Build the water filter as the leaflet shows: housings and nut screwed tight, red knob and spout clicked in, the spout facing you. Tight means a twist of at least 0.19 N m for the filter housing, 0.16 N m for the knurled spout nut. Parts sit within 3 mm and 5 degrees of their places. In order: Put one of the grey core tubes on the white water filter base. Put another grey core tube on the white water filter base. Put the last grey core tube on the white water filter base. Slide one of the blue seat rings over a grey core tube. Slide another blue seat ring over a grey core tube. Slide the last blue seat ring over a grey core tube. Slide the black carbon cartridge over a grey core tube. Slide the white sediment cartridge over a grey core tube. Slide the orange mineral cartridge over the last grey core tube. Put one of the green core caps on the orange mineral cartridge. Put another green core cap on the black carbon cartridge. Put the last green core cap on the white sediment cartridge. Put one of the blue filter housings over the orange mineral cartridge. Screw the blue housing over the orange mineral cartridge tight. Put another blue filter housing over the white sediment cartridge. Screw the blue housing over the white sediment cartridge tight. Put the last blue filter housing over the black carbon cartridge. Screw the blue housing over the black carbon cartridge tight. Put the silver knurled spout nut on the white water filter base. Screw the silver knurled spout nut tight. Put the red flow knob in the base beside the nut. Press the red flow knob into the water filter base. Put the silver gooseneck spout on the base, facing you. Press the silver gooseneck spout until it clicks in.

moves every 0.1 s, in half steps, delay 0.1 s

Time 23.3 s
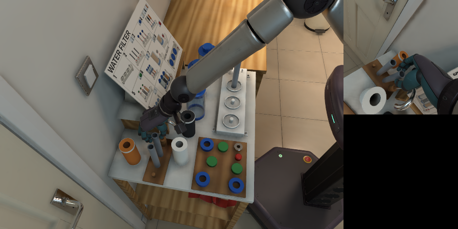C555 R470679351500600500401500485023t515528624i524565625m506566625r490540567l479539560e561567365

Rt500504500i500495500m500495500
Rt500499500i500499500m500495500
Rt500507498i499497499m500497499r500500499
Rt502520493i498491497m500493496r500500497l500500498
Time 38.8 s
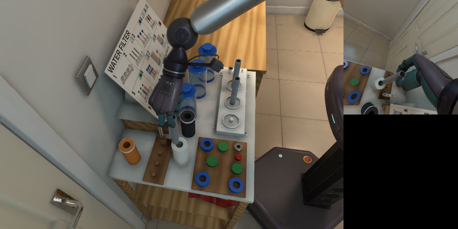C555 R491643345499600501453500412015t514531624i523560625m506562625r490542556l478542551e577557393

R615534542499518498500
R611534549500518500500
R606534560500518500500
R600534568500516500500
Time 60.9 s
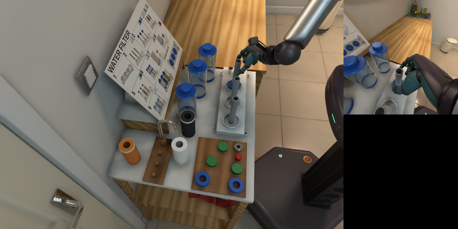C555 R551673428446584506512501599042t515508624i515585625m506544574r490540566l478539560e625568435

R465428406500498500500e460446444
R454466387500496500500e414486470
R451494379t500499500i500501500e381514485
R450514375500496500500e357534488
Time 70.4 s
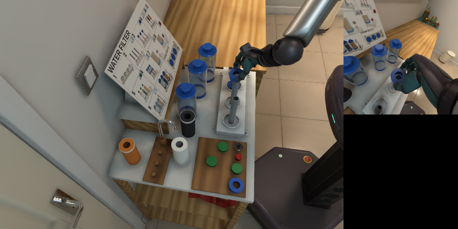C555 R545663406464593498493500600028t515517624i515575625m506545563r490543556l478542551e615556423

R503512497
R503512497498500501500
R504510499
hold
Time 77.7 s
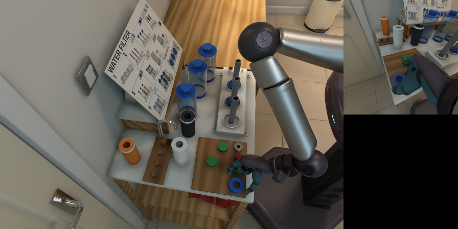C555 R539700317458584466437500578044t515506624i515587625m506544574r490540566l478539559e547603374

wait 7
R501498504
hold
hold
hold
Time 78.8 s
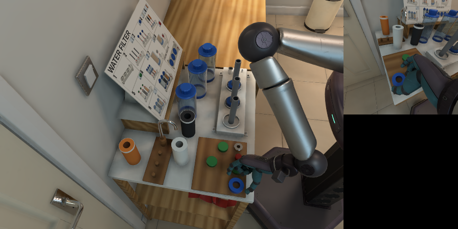C555 R539700318458585466437500578044t515506624i515587625m506544574r490540566l478539559e547603374

hold
R503518503t500501500i500499500
R503538503502500499500t500503500i500497500
R503552503t500505500i501493500r500500499
R503548501t500504500i500494500r500499500
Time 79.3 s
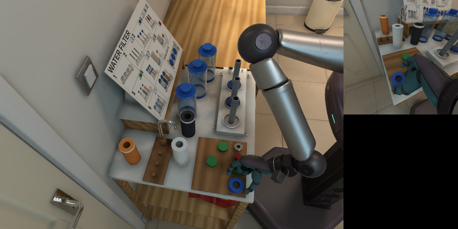C555 R539703318458585467437500578043t515507624i515586625m506544574r490540566l478539559e546605373

R503532503t500504500i500494500r500499500
R503514501497502499500t500503500i500495500r500500501
R503502501498500501500t500503500i500495500
R503500501500498500500t500503500i500495500
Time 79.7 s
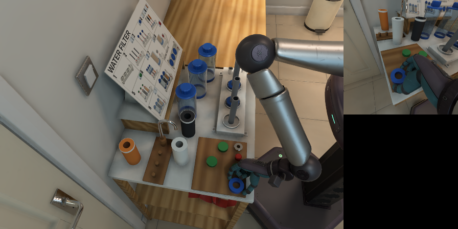C555 R539710318459585467438500578035t515512624i515579625m506544574r490540566l478539559e546610371

Rt500499500i500500501
R503498501500500500500t500508499i501493499m500500499r500500498l501500499
Rt501517498i502485497m500500497r500500497l501500497
Rt501522496i502479495
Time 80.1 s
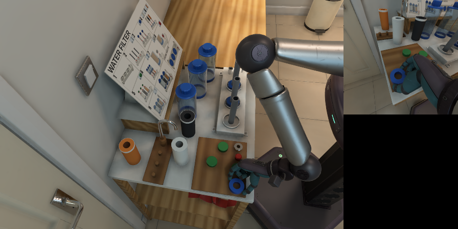C555 R539710318459585467437500578033t515513624i515577626m506544574r490540566l479539559e546610371

Rm500500497r500500497
Rt501523496i502478495m500500497r500500497l500500498
Rt502522496m500500497r500500497l500500498
R503496501m500500497r500500497l500501498
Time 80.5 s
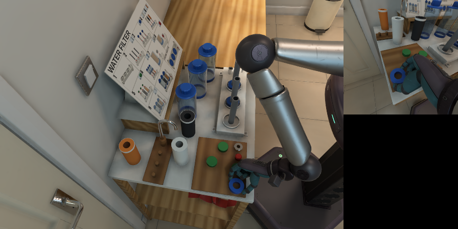C555 R539710318459585467437500578030t515515624i515575625m506544570r490540562l479539556e546610371

R501476504m500500497r500500497l501501498
R503450509
R502422531500502500500m500500497r500501497l500501498e516434547
R504408556499506498500e528416571
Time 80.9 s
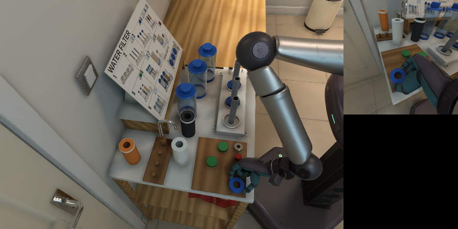C555 R539706319459585467437500578030t515515624i514575625m506544566r491540559l479540553e546607372

R504406583501508497500e542404594
R506410601501508497500m500501498r499501499l500501499e557398603
R507416609501508497500
R506418614501510497500
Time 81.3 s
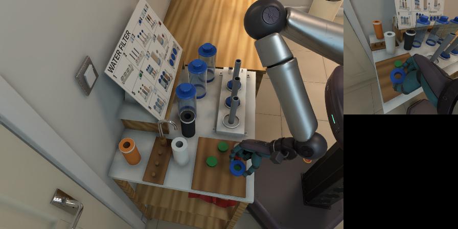C555 R539691330459586469440501580030t515515624i514575625m506544564r490541557l479541552e552592386

R506420612503516495500t501522496r500501499
R507420611502524493500e617390579
R507420609505534490500e623394560
R505418610506542487500e626400543
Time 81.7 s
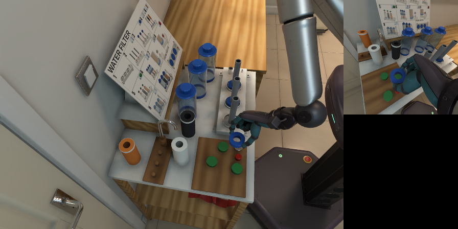C555 R540677350459587473448501585030t515515624i514575625m506545563r490542556l478542551e569572403

R504418608506548485500
R504422608506552485500
R506438599506550485500
R504458589506546487500e558468504
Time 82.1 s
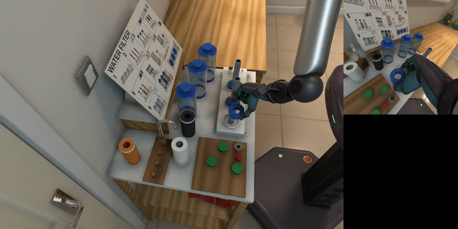C555 R540664369460591487472502596030t515515624i514575625m506545563r490542556l478542551e590556409

R504494562503532491500e516498510
R502522537e485520511
R503530514
R501518504
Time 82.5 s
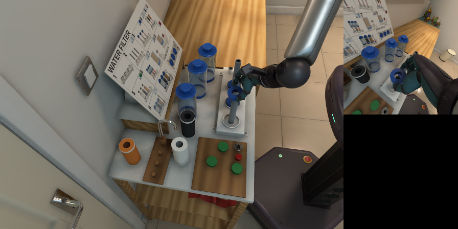C555 R541661382464593497493501600030t515515624i514575625m506545563r490542556l478542551e597553410

R502506499
hold
hold
hold
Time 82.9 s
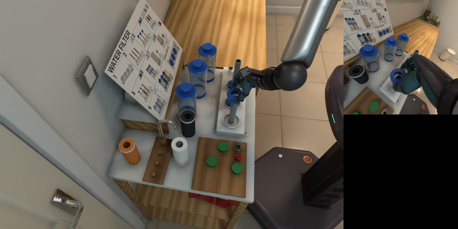C555 R541663382464593497493500600030t515515624i514575625m506545563r490542556l478542551e595554410

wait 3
R503500501
R504506501
R504510501502500499500
R506512500
R504508501
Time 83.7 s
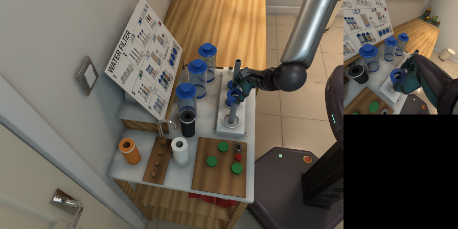C555 R541664382464593497493500600030t515515624i514575625m506545563r490542556l478542551e594555410

R506504500500500500500
R507500502
R509500501
R509500501
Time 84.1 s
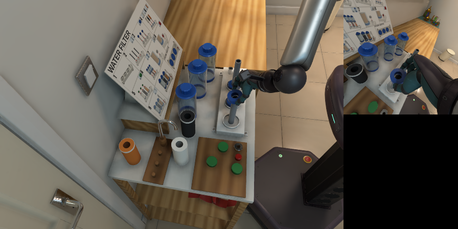C555 R542665382465594498493500600030t515515624i514575625m506545563r490542556l478542551e592556410

R509502501499500504500
R509504501499500511500
R509508501499500517500
R508508499499500522500
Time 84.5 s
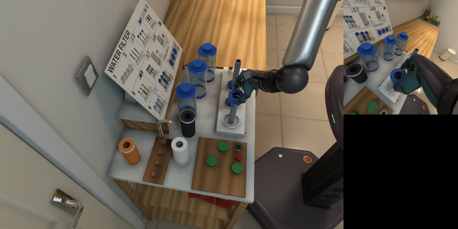C555 R543666382463593498493500600030t515515624i514575625m506545563r490542556l478542551e593556411

hold
R504502499499500509500
hold
hold
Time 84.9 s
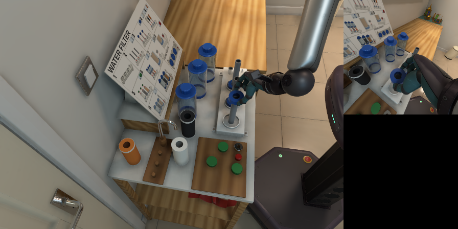C555 R543667382454589497493500600030t515515624i514575625m506545563r490542556l478542551e591557411

Rt500523496r500501500
hold
hold
R503502501500500506500
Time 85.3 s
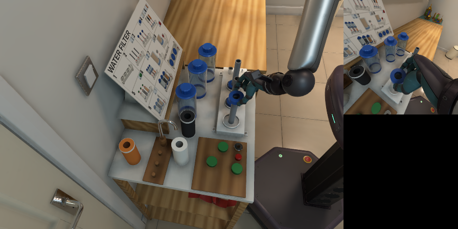C555 R543667382454589497493500600030t514515624i514575625m506545563r490543556l478542551e591557411

R503508501499500511500
R504516501500500513500
R504522499499500511500
R504536499
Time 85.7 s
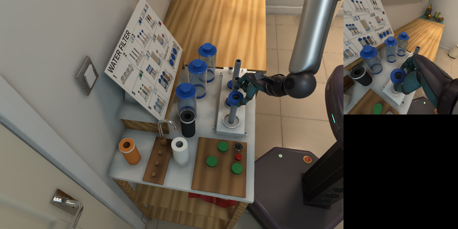C555 R543669382449586497493500600030t513515624i514575625m506545563r490543556l478542551e589559412

R502550499e450556514
R503568501e437576514
R503582501e432588512
R503590501t503522496e433594508
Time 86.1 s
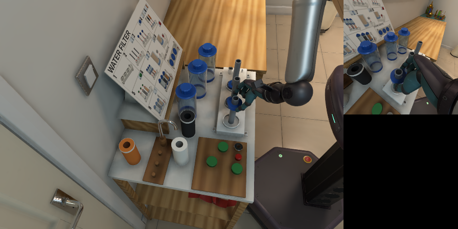C555 R543678382448585496493500600030t513515624i514575625m506545563r490543556l478542551e581568413

R502592499e437596502
R502588499e446594501
R502584499
R503570501
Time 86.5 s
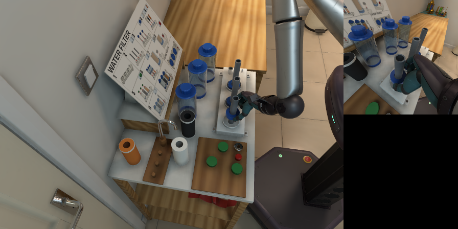C555 R543693382448585496493500600030t514515624i514575625m506545563r490543556l478542551e570584414

R504556501t501517497i502484497
R504532501t501506499i501495499
R502514499498502501500t500499500i500501500
Rt500497500i500503500
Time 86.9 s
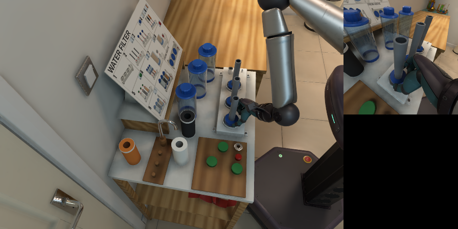C555 R543702382448585497493500600031t515514624i514575625m506545563r490543556l478542551e565595414

Rt500495500i500504500
Rt500493500i500510500m500499505r500499502l501498502
Rt500496500i500511500m500499506r500498506l500499503
Rm500500506r500499504l501498505
